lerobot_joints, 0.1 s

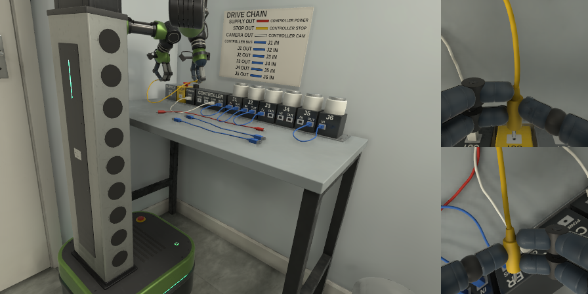R joints -40 -10 106 -15 -114 -24, 349 -29 959, 25 21 -95, 43 85 30, 6, tips 0 -13 127, 12 10 130, -12 10 130. L joints -22 -18 108 -39 -101 -76, 328 197 939, 0 0 -100, 7 100 0, 4, tips 0 12 126, 12 -9 130, -12 -11 131. Torso joints 828. Base. Camera -530 -840 1062, 76 57 -32, 62 -78 8
{"right_j1.pos": -40.0, "right_j2.pos": -10.0, "right_j3.pos": 105.9, "right_j4.pos": -15.2, "right_j5.pos": -113.8, "right_j6.pos": -23.7, "right_grip.pos": 5, "right_thumb_x.pos": 0.0, "right_thumb_y.pos": -13.5, "right_thumb_z.pos": 127.4, "right_index_x.pos": 11.5, "right_index_y.pos": 10.0, "right_index_z.pos": 129.8, "right_middle_x.pos": -11.5, "right_middle_y.pos": 10.0, "right_middle_z.pos": 129.9, "left_j1.pos": -21.6, "left_j2.pos": -18.3, "left_j3.pos": 108.1, "left_j4.pos": -38.7, "left_j5.pos": -100.9, "left_j6.pos": -76.2, "left_grip.pos": 4, "left_thumb_x.pos": 0.0, "left_thumb_y.pos": 11.6, "left_thumb_z.pos": 126.3, "left_index_x.pos": 11.5, "left_index_y.pos": -9.1, "left_index_z.pos": 130.0, "left_middle_x.pos": -11.5, "left_middle_y.pos": -10.8, "left_middle_z.pos": 130.6, "t1.pos": 828.0, "forward.pos": 0.0, "left.pos": 0.0, "turn_left.pos": 0.0}

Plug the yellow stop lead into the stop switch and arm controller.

{"right_j1.pos": -40.1, "right_j2.pos": -9.1, "right_j3.pos": 103.9, "right_j4.pos": -15.2, "right_j5.pos": -113.9, "right_j6.pos": -23.7, "right_grip.pos": 0, "right_thumb_x.pos": 0.0, "right_thumb_y.pos": -3.4, "right_thumb_z.pos": 122.2, "right_index_x.pos": 11.5, "right_index_y.pos": 0.3, "right_index_z.pos": 124.6, "right_middle_x.pos": -11.5, "right_middle_y.pos": 0.3, "right_middle_z.pos": 124.5, "left_j1.pos": -20.6, "left_j2.pos": -16.9, "left_j3.pos": 105.7, "left_j4.pos": -38.7, "left_j5.pos": -99.5, "left_j6.pos": -76.4, "left_grip.pos": 0, "left_thumb_x.pos": 0.0, "left_thumb_y.pos": 1.3, "left_thumb_z.pos": 120.4, "left_index_x.pos": 11.5, "left_index_y.pos": 0.8, "left_index_z.pos": 124.3, "left_middle_x.pos": -11.5, "left_middle_y.pos": -0.2, "left_middle_z.pos": 124.8, "t1.pos": 827.9, "forward.pos": 0.0, "left.pos": -0.1, "turn_left.pos": 0.0}
